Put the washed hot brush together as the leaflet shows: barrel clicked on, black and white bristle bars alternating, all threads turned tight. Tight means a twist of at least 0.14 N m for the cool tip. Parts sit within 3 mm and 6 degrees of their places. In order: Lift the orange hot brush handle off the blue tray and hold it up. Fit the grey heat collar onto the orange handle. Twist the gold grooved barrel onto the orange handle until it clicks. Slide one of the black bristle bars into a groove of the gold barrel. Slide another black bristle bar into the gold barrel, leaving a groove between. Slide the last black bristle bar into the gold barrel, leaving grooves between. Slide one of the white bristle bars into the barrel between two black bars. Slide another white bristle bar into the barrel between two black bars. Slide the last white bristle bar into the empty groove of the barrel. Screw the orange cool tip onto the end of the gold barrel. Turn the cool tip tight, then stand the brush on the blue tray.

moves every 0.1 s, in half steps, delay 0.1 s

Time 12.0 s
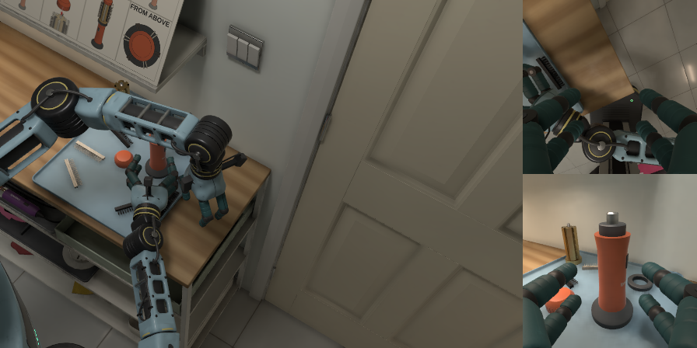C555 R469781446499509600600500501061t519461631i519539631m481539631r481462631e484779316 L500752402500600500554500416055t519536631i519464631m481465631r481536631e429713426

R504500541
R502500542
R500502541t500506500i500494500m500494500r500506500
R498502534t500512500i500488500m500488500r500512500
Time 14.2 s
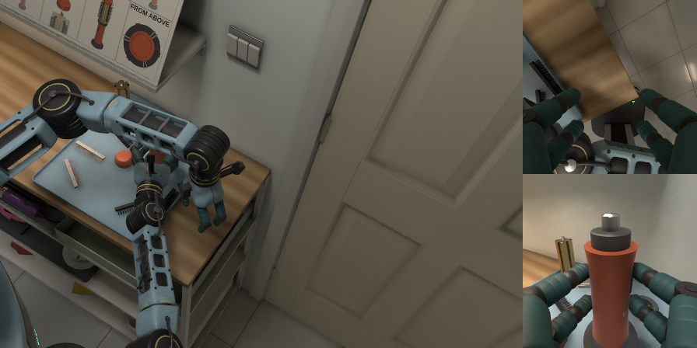C555 R469775456500509600600500500034t519476630i519526631m481525631r481476630e483771325 L499765404499600500550500413055t519536631i519464631m481465631r481536631e427720430

R481484472 L493624593501540498500
R479484467 L492604616501546498500
R478484465 L487584636501552498500
R478484465 L484562650501554498500
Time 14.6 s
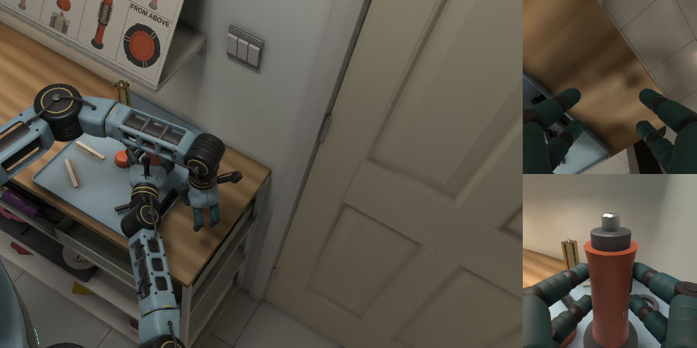C555 R467773452500509600600500500034t519476630i519526631m481525631r481476630e485772322 L498785420499600500529500404055t519536631i519464631m481465631r481536631e422730436

R477484466 L478544658503554499500
R480484470 L472530662503550499500
R482486471 L465518663503546499500
R485488474 L459508657503538499500
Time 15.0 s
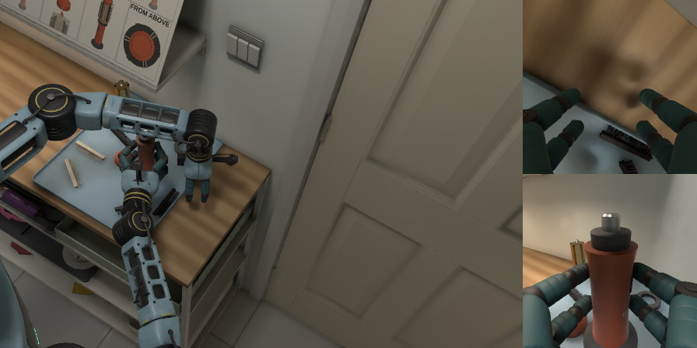C555 R463771446500509600600500500034t519476630i519526631m481525631r481476630e487774318 L494794447500600499499499400055t519536631i519464631m481465631r481536631e417734439

R489490480 L454498648503530499500
R491492485e509496495 L456494623503522499500
L462492593
L474492556
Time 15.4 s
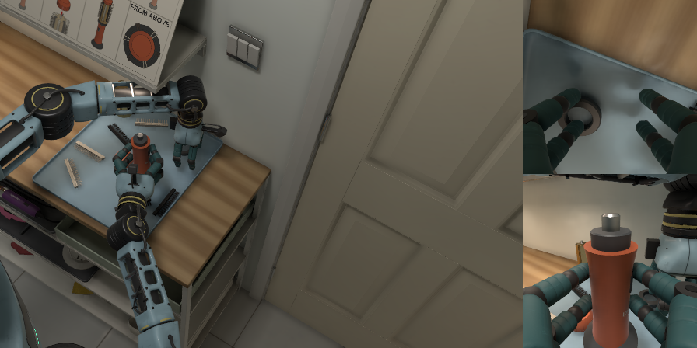C555 R462769444500509600600500500034t519476630i519526631m481525631r481476630e488774317 L487794470500600499481499402055t519536631i519464631m481465631r481536631e416735440

L486492527502502501500
L492494508
hold
hold
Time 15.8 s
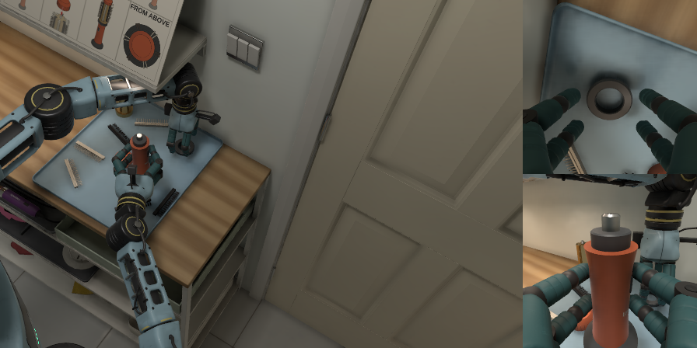C555 R462769443500509600600500500034t519476630i519526631m481525631r481476630e488774317 L484794476500600500480500402055t519536631i519464631m481465631r481536631e416734440

hold
hold
hold
L500496496
R498496495
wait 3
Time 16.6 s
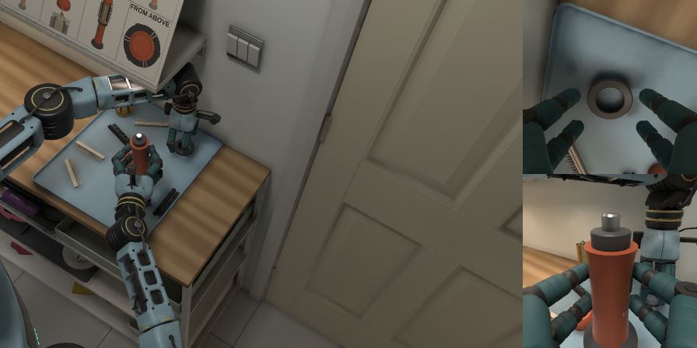C555 R461769443499509600600500501034t519476630i519526631m481525631r481476630e488774317 L484793476500600500480500402055t519536631i519464631m481465631r481536631e416734440

Rt500530486i500453470m500454471 L502510496
L504520495499500497500
L503528493
L501526494
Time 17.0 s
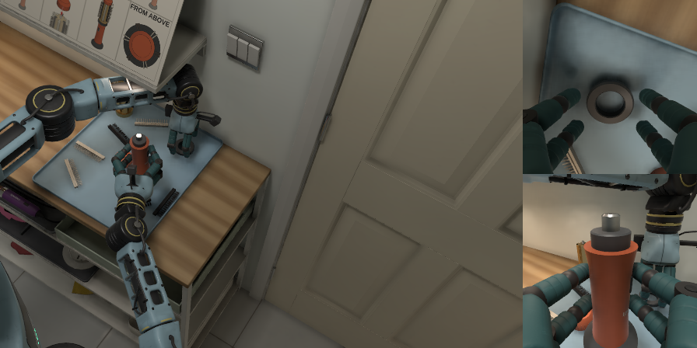C555 R461769443500509600600500500034t519476630i519526631m481525631r481476630e488774317 L485796476500600500480500402055t519536631i519464631m481465631r481536631e417736440

L500518496
hold
hold
Lt500494500i500506500m500506500r500494500
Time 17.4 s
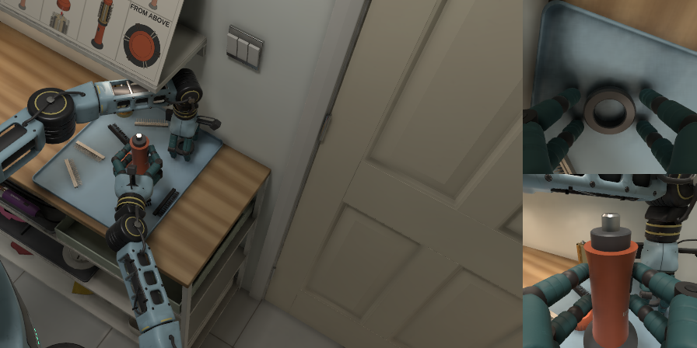C555 R461769443499509600600500501034t519476630i519526631m481525631r481476630e488774317 L485799476501600500480500402055t519536631i519464631m481465631r481536631e417737440

Lt500488500i500512500m500511500r500488500
Lt500499499i500502499m500503499r500498499
Lt500494499i500510498m500511498r500490498
Lt500489497i500517495m500519495r500483495
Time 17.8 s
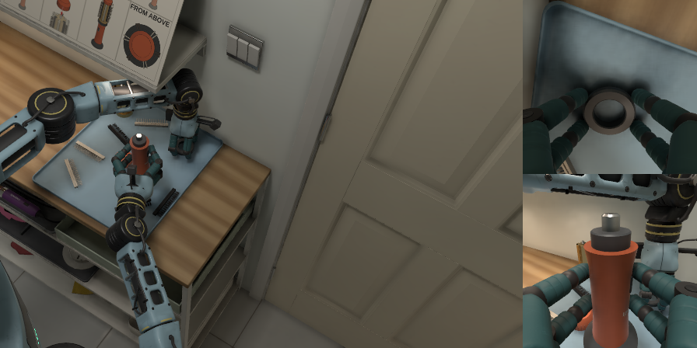C555 R461769443499509600600500501034t519476630i519526631m481525631r481476630e488774317 L485799476501600500480500402042t519529631i519471631m481471631r481529631e417737440

Lt500485496i500522494m500523494r500478494
Lt500488497i500518495r500479494
Lt500493498i500511497m500515496r500485496
hold
hold
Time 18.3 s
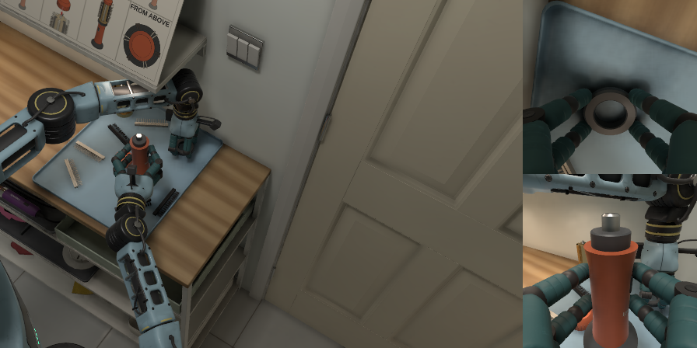C555 R461769443499509600600500501034t519476630i519526631m481525631r481476630e488774317 L485799476501600500480500402034t519526630i519475630m481473631r481528631e417737440

hold
Le506516496
Le502528494
Le505536493
Le504538491
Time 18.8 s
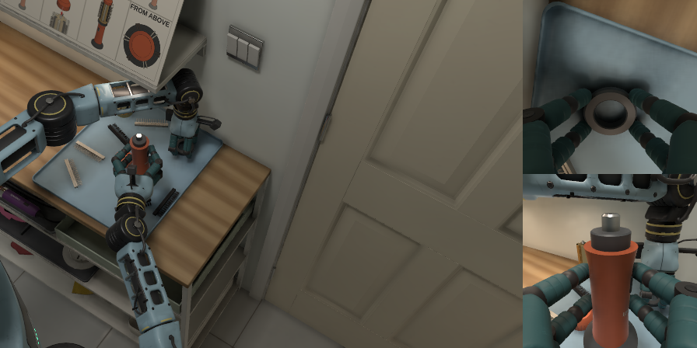C555 R461769443499509600600500501034t519476630i519526631m481525631r481476630e488774317 L485799476501600499480500402034t519526630i519475630m481473631r481528631e417740439

Le509538489
Le510536487
Lt499493499e513534484
Le513530484
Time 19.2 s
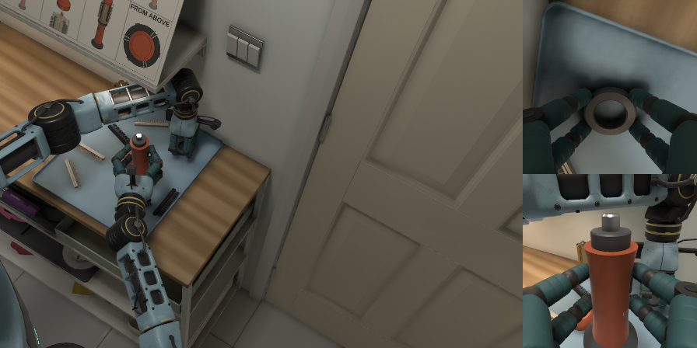C555 R461769443499509600600500501034t519476630i519526631m481525631r481476630e488774317 L485799476501600499480499402034t519526630i519475630m481473631r481528631e418746438

Lt499492498i500514496m500517495r500483495
Lt500493498i500511497m500515496r500485496
hold
hold
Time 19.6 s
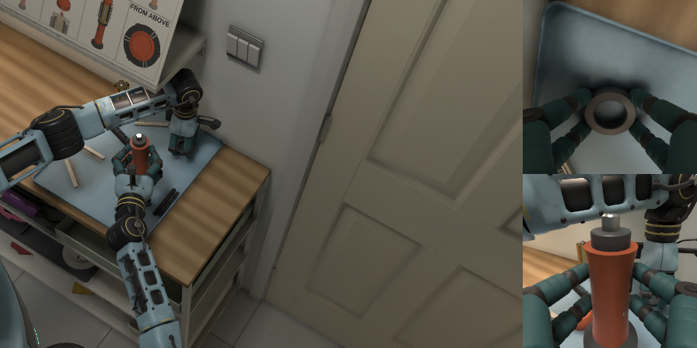C555 R461769443499509600600500501034t519476630i519526631m481525631r481476630e488774317 L485799476501600499480500402034t519526630i519475630m481473631r481528631e418749437

L497496497
L497492497
R502496494 L496484494
R511496485497498501500 L492476483
R524496469490498502500 L481472468501502498500
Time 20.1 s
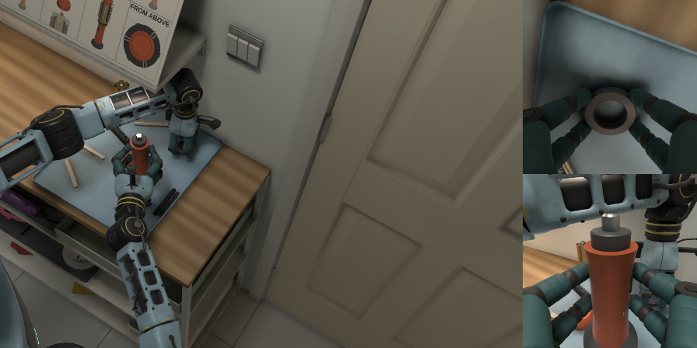C555 R462769443499509600600500501034t519476630i519526631m481525631r481476630e489774316 L485798475501600499480500402034t519526630i519475630m481473631r481528631e418749438

R547494442481498505500 L465476439500506496500
R568492418470496504500e593412435 L449482411497512492500t499492498i501513496m501517495r501482495
R584490397459490500500e607366418 L435486383493520486500t499490498i501516496m501519495r501480495
R593488385450484494500e602322409 L428484363489528480500t499489498i501517495m501521494r501478494
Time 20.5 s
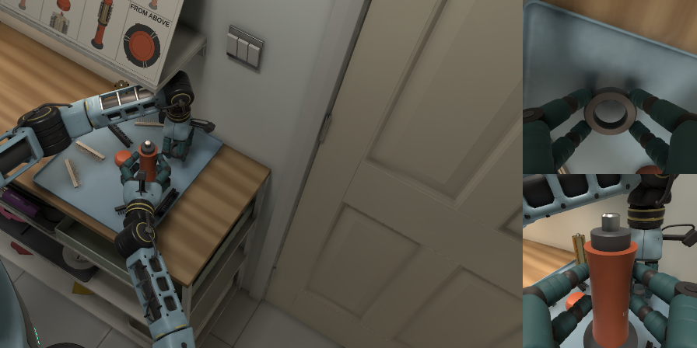C555 R470769434497521598600502502034t519476630i519526631m481525631r481476630e502762307 L480794465504600500476501403034t519526630i519475630m481473631r481528631e403755443

R592486383445478487500e578292409 L426476353488538473500i501517495m501521494r501479494
R591484384442474482500 L430466348486548466500i501517495m501521493r501480494e385522509
R585478393446468479500 L438452350488556458500i501517495m501521494r501480494
R576476400450462474500 L450440352488562451500
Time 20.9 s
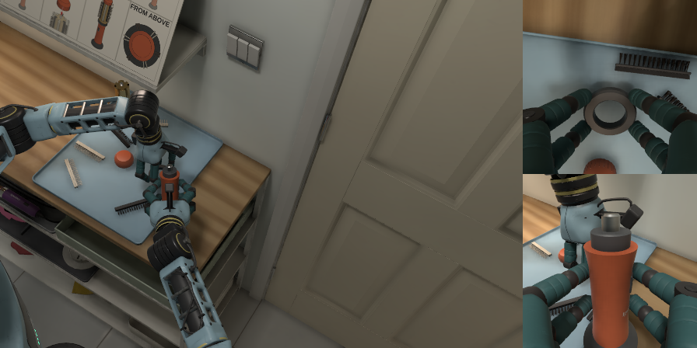C555 R485769415488550586599496516034t519476630i519526631m481525631r481476630e513730293 L469790441521598493455503411034t519525631i519475630m481473631r481527631e382759445

R559478412459456474500 L465426359491566444500
R544484423467452471500 L483414367495566441500
R529494443481456468500 L506400385498564438500
R518502462495462465500 L531392407499558441500
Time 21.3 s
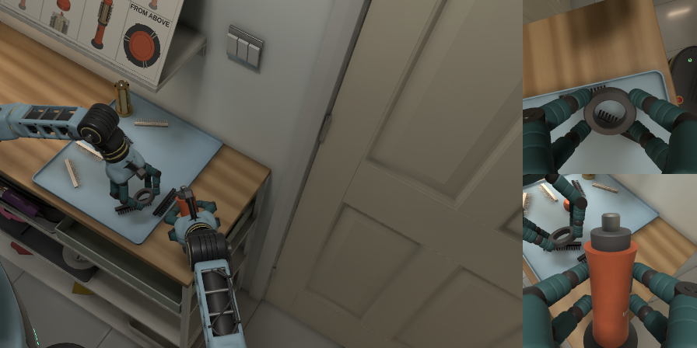C555 R495766400480570569590486540034t519476630i519526631m481525631r481476630e513725286 L465778418545587479429520432034t519525631i519475630m481473631r481527631e370756445

R508514486511472463500 L554392440501546448500
R500522504523482466500 L570400469500534459500
R496522514524490473500 L567424492501522472500
R492516514521494481500 L554448501
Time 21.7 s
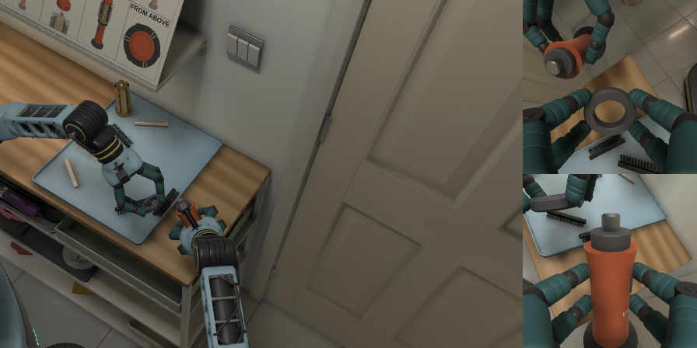C555 R497769399483569570578466552034t519476630i519526631m481525631r481476630e513727283 L474760409560572466423542452034t519525631i519475630m481473631r481527631e379759445

L531470504
R495502502t500530487i500453469 L514486502500502496500
R498498499503500499500 Lt500494498i501511497m501515496r501486496
Li501511497m501515496r501486496
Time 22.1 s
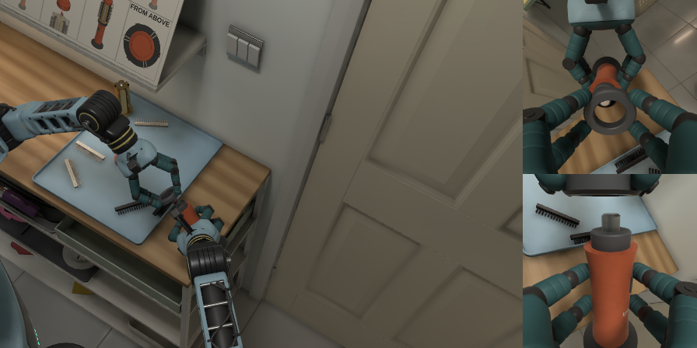C555 R496771400486565575575458551034t519476630i519526631m481525631r481476630e513728283 L480755409562570464423545455034t519525631i519475630m481473631r481527631e384759445

Li501511498m501515496r501485496
Li501511498m501515496r501484496
hold
hold
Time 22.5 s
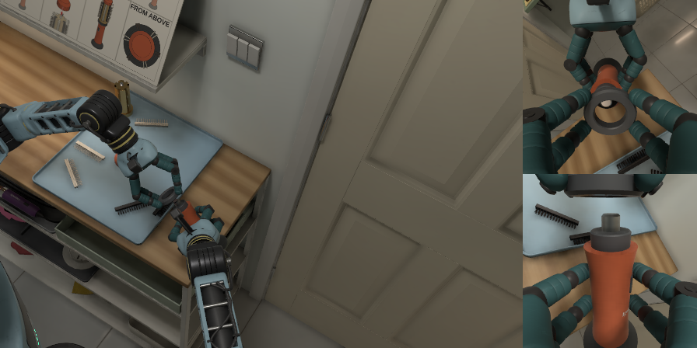C555 R496771401486564575575458550034t519476630i519526631m481525631r481476630e513728283 L480755410562569464423546455034t519526630i519475631m481473631r481528631e384759445

L498498499
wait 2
L504502495
L512506492500498500500
L518510488
L521514487502498501500
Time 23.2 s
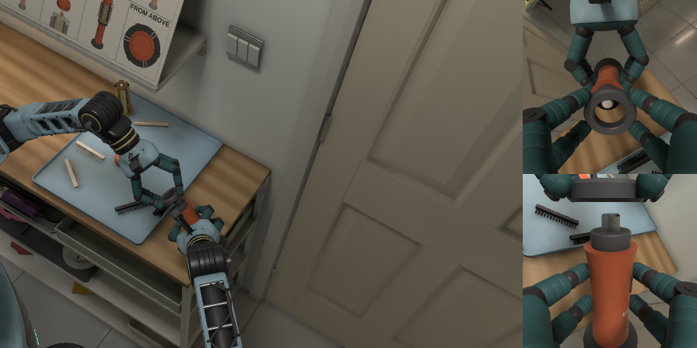C555 R496771401486564575575458550034t519476630i519526631m481525631r481476630e513728283 L482756409563569464423545454034t519526630i519475631m481473631r481528631e385760444

L521516487t499493499i501512497m501515496r501484496
L518516488
L514514488
L511512489i501511497m501515496r501484496
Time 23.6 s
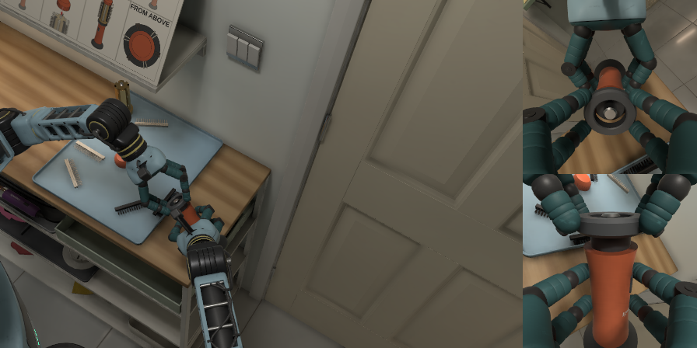C555 R496771401486564575575458550034t519476630i519526631m481525631r481476630e513728283 L486759407562570465423546455034t519526631i519475631m481473631r481528631e388761444

hold
hold
L499500497
hold
hold
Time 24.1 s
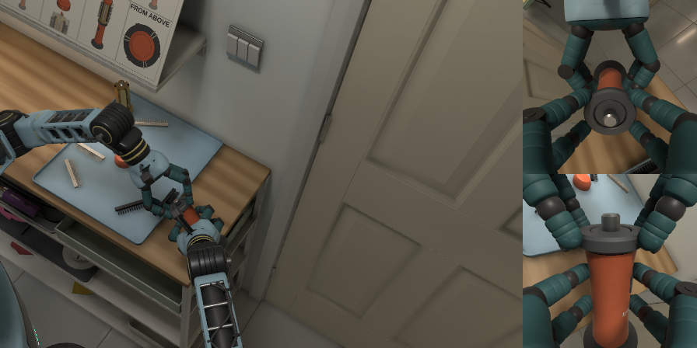C555 R496771401486564575575458550034t519476630i519526631m481525631r481476630e513728283 L487760407563570465424546455035t519526631i519475631m481473631r481528631e389761443

Lt500497499i501506498m501508498r501492498
Lt500501500i500501500m500501500r500501500
Lt500502500i500498500m500498500r500502500
Lt500504500i500496500m500496500r500504500
Lt500507500i500492500m500493500r500506500
Lt500507500i500491500m500494500r500506500
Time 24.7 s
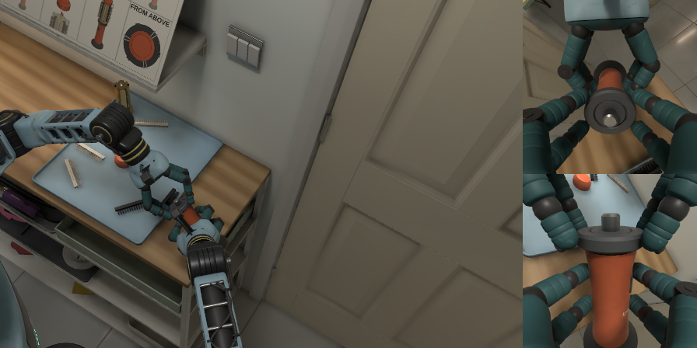C555 R496771401486564575575457550034t519476630i519526631m481525631r481476630e513728283 L487760407563570465424546455044t519531631i519470631m481469631r481532631e389761443

Lt500504500i500495500m500496500r500503500
Lm500499500
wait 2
L496494500t500501500i500498500m500499500r500501500
L490490502
L479480508
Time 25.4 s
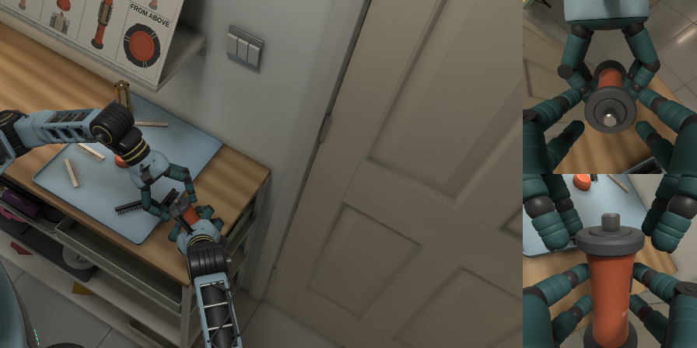C555 R496771401486564575575458550034t519476630i519526631m481525631r481476630e513728283 L486760407563570465424546454054t519535631i519465631m481465631r481535631e389761444

L467476516498500499500m500499500
R497496497 L450478531493498501500
R496496494 L433486545487494505500
R497494492 L413502567480486507500e379474503
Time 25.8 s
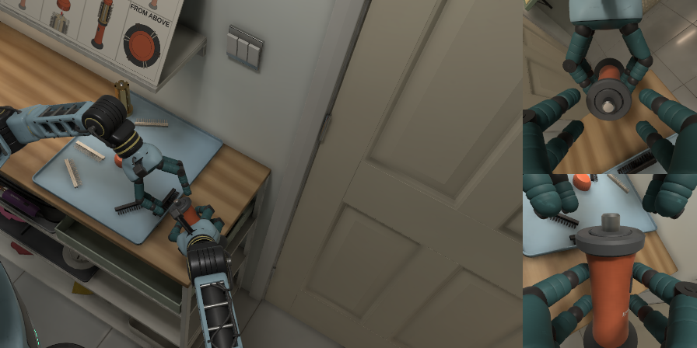C555 R496771400486564575575458550034t519476630i519526631m481525631r481476630e513728283 L480757410563569464424545453055t519535631i519464631m481465631r481536631e380759445

R496492489 L399518583475478507500e347460491
R497492488 L403528585478474506500e349468477
R497492486 L412532578481472503500e387512458
R500492485 L420536579482468501500e423564441
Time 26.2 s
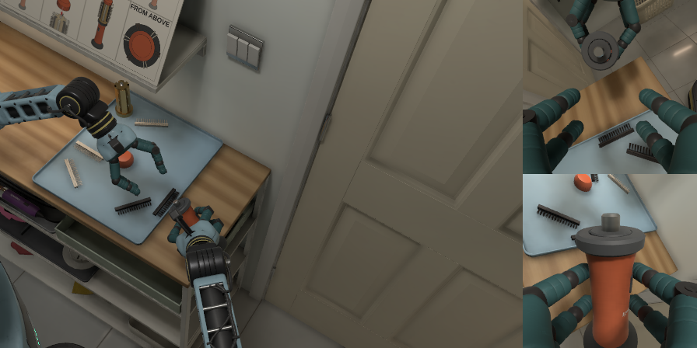C555 R496770399486564575575457550034t519476630i519526631m481525631r481476630e513728281 L465759424566565463430536438055t519535631i519464631m481464631r481536631e357755441

R501492483 L419546593481460498500
R499490482 L412552608480452496500
R496490479 L408558617479444493500
R496488479 L409562622476440490500
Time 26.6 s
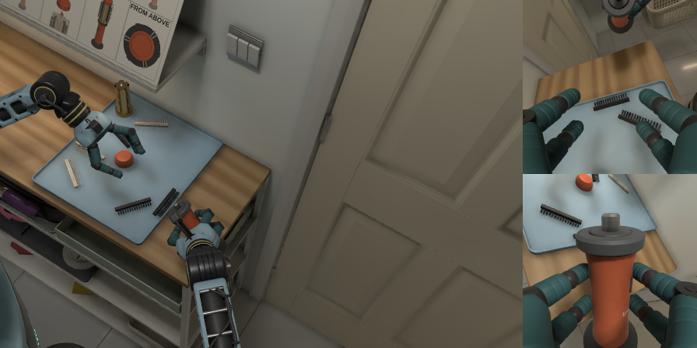C555 R496769397486564575575457550034t519476630i519526631m481525631r481476630e513727279 L451766439575559471447529421055t519535631i519464631m481464631r481536631e347772426

R497488477 L412562623474436485500
R499488478 L418562626474434480500
R499488478e497490481 L425560629472434473500
R499488478 L433558630474434465500
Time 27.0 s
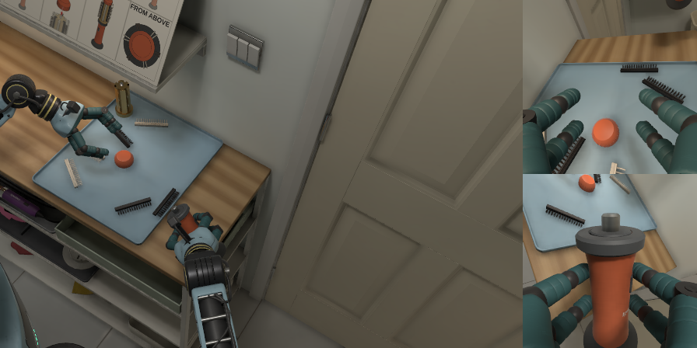C555 R495767393486564575575457550034t519476630i519526631m481525631r481476630e513727276 L437776461588548492481519404055t519535631i519464631m481464631r481536631e344783410

R499490478 L443552632477436457500
R498490480 L457544632479440452500
R497490481 L477530625486450451500
R497490486 L494518611494460454500
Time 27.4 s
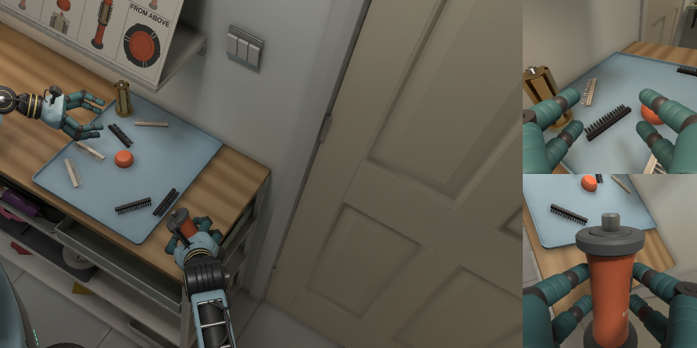C555 R495766390486564575575457550034t519476630i519526631m481525631r481476630e513726272 L428783483595525519518506402055t519536631i519464631m481464631r481536631e351791404

R498492488 L506508583500472465500
L509500556501482477500
L508498527501490487500
L504498511502494494500
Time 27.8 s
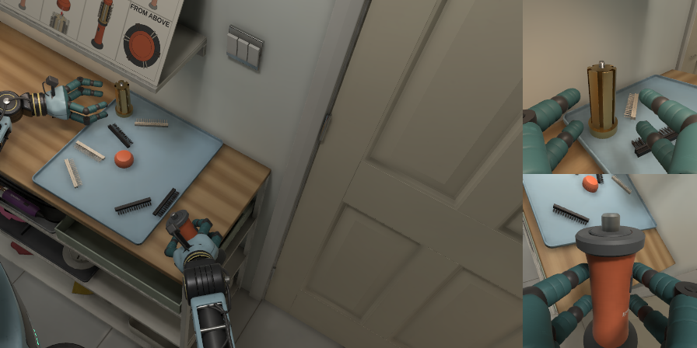C555 R495765389486564575575457550034t519476630i519526631m481525631r481476630e513726271 L429784497594507533533500406055t519536631i519464631m481464631r481536631e360794406

hold
hold
L499498497
hold
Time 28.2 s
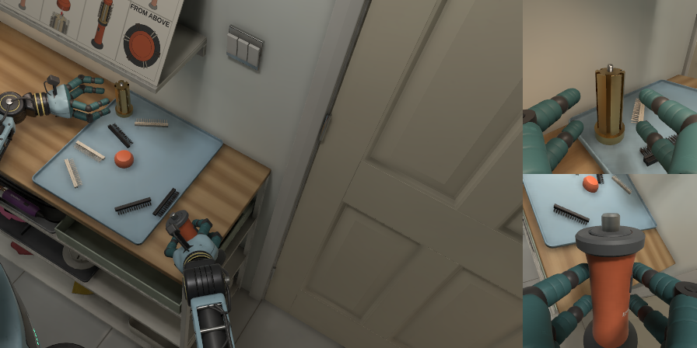C555 R495765389486564575575457550034t519476630i519526631m481525631r481476630e513726271 L429784498594505535535500406055t519536631i519464631m481464631r481536631e360794406

L506498501
L515498504
L529498508
L537498511
L540498513
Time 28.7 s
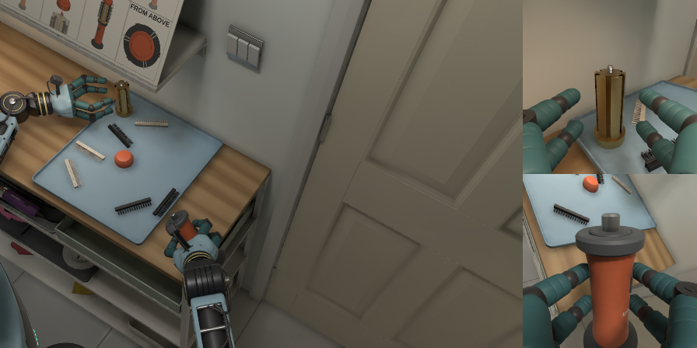C555 R495765389486564575575457550034t519476630i519526631m481525631r481476630e513726271 L432784500594505535535500406055t519536631i519464631m481464631r481536631e362794408

L538498512
L533500510
Rt500529488i500453468m500454470r500544474 L527500507
L518498503
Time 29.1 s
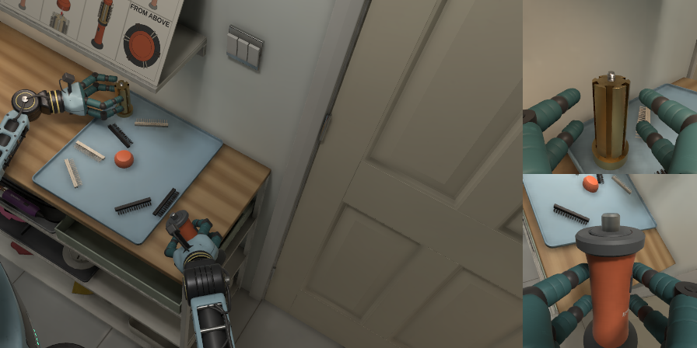C555 R495765389486564575575458550034t519476630i519526631m481525631r481476630e513726271 L439784502594505534534500406055t519536631i519464631m481464631r481536631e365794411

hold
hold
Lt500498500i500502500m500502500r500498500
Lt500488500i500512500m500512500r500488500
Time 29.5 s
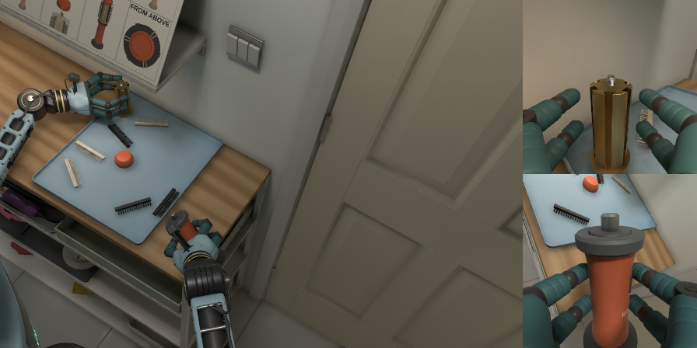C555 R495765389486564575575457550034t519475630i519525631m481525630r481476630e513726271 L440784503594505535535500406055t519535631i519464631m481465631r481536631e366794411

hold
Lt500489500i500512500m500512500r500488500
Lt500495499i500509498m500509498r500491498
Lt500484495i500525491m500525491r500475491
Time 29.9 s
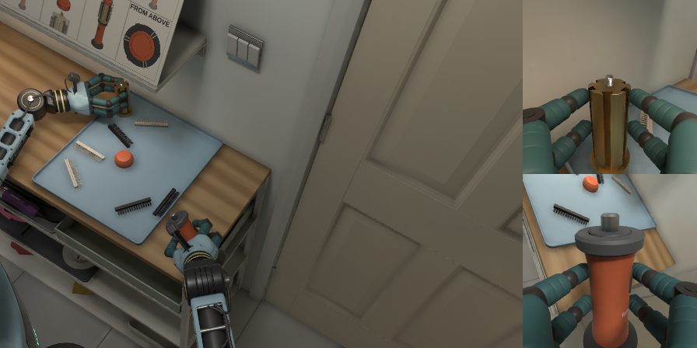C555 R495765389486564575575458550034t519475630i519525631m481525630r481476630e513726271 L440784503594505535535500406035t519525631i519474631m481474631r481526631e366794411

Lt500472487i500541478m500541477r500459478
L499498497t500468483i500547471m500546470r500454471
Lt500469484i500546471
Lt500470485
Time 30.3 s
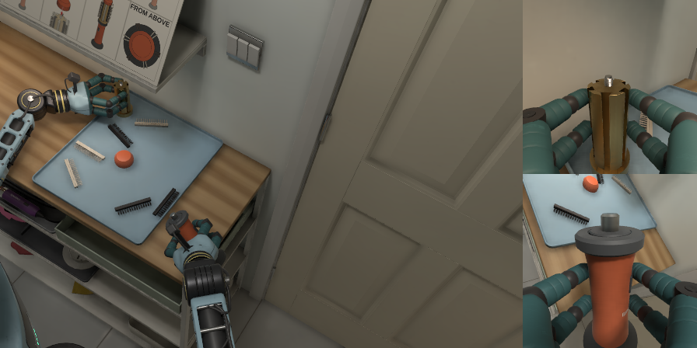C555 R495765389486564575575458550034t519475630i519525631m481525630r481476630e513726271 L440784503594505535535500406031t519522630i519475631m481476631r481523630e366794411

Lr500456472
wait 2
L499492497
L499484497498500499500
R499498497 L501472494496502498500
R501498498 L500462489490504493500
R501500503501496498500 L506458476475510487500
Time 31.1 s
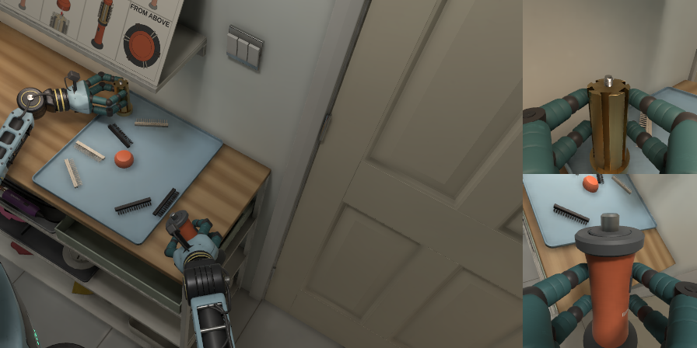C555 R495765389486564575575458550034t519475630i519525631m481525630r481476630e513726271 L441782502594505534534499406031t519522630i519475631m481476631r481523630e365793412

R504500506502494496500 L509460463456516481500
R506502511502490496500 L515468450433524478500e495496507
R510504513502490496500 L518474438417530480500e492494508
R509504515502488496500 L518476432405532483500
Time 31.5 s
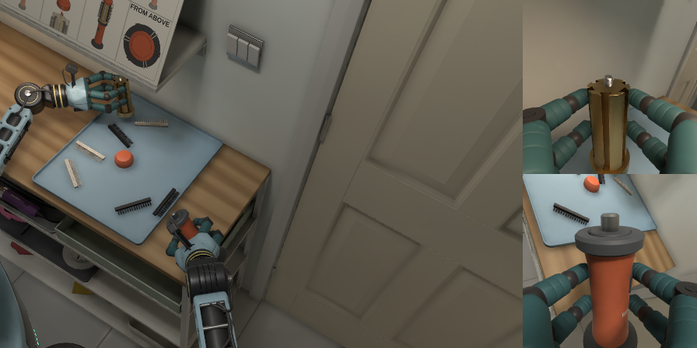C555 R496766390484564575573456553034t519475630i519525630m481525630r481476630e513727273 L443776496597503524524469408031t519522630i519475631m481476631r481523630e364792413

R509504515504488495500 L519478430398532489500
R509504515504488495500 L519478430395532496500
R507506514502488494500 L521478431395532501500
R509504515502488494500 L521478431397532508500
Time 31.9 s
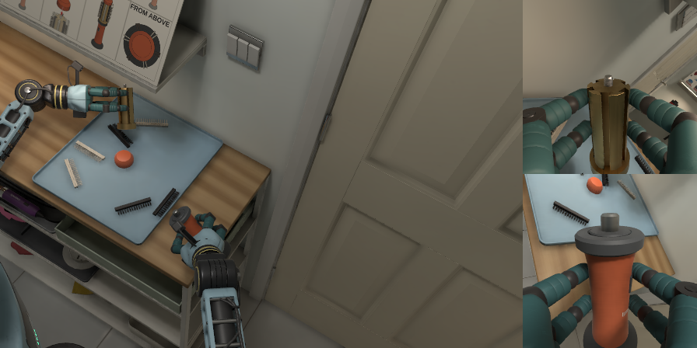C555 R498767394480563575568454557034t519475630i519525630m481524630r481476630e513729276 L446773485600504504506422438031t519522630i519475631m481476631r481523630e360789415

R509504515502490494500 L520478433396530514500
R509504515503490497500 L520478433395530520500
R507504514503488497500 L520478433398528526500
R510504513503488497500 L520478433399528533500
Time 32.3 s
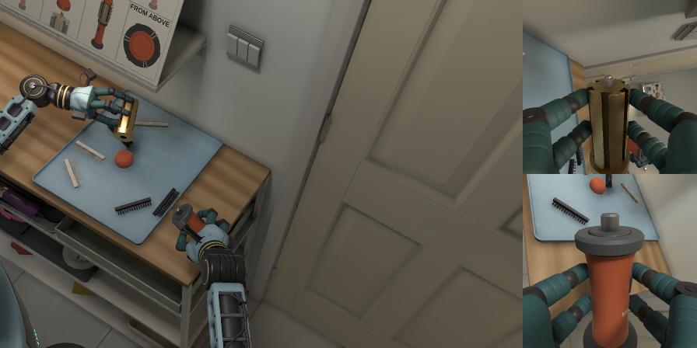C555 R499768397476563574563452561034t519475630i519525630m481524630r481476630e514732279 L450769473598507484506400494031t519522630i519475631m481476631r481523630e357785420

R510504513504488495500 L520478433399526537500
R509504515504490495500 L521480431401524543500
R509502515504490495500 L521480431403522548500
R507504514504490495500 L520480433405522553500
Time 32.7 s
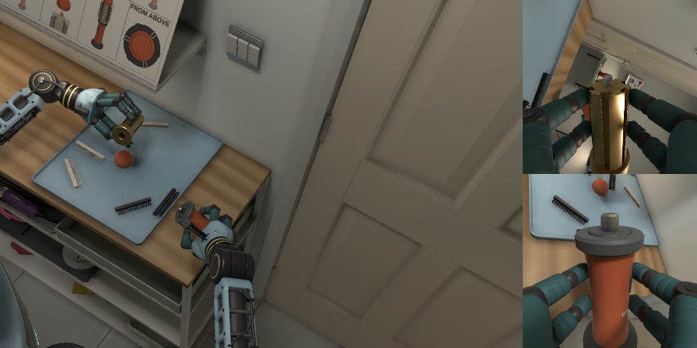C555 R501769400472562574557449564034t519475630i519525630m481524630r481476631e514735283 L454766462593511464528416547031t519522630i519475631m481476631r481523630e354778426

R508504512504488495500 L522478433408520556500
R507504514504488495500 L522478433410520562500
R509504515504488495500 L522480433413518565500e516448544
R509504515504490495500 L521480435417518571500e521448542
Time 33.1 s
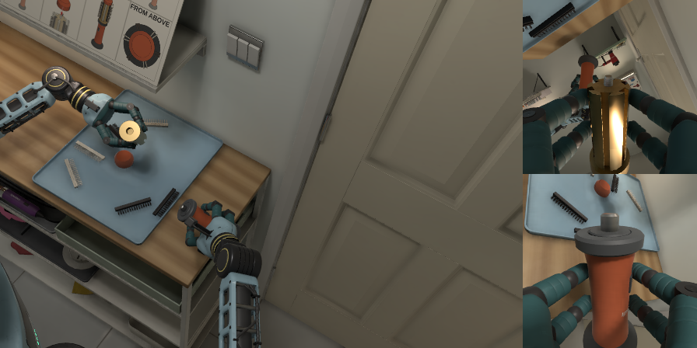C555 R502771403469561573551447567034t519475630i519525630m481524630r481476631e513737286 L458763451583515446556465575031t519522630i519475631m481476631r481523630e355769434

R509504515504490495500 L521480435420516575500e528450540
R508504512504490495500 L521478435425516579500e534454537
R508504512504490495500 L522480433428514582500e543466532
R508502512503490497500 L523478436431514584500
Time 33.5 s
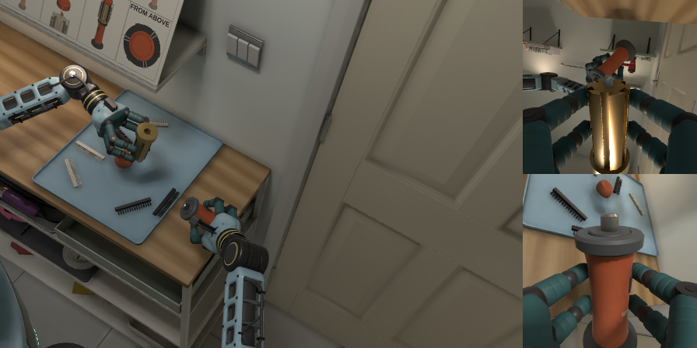C555 R504772406466560572546444569034t519475630i519525630m481524630r481476631e513740290 L462760440569518430564528571031t519522630i519475631m481476631r481523630e360761440

R509504515503490497500 L523480436434512587500t499471486i500547470m500546470
R509504515504490495500 L523480436440512590500
R507504514504490495500 L524480434443512593500
R508504512504490495500 L526480435448514595500
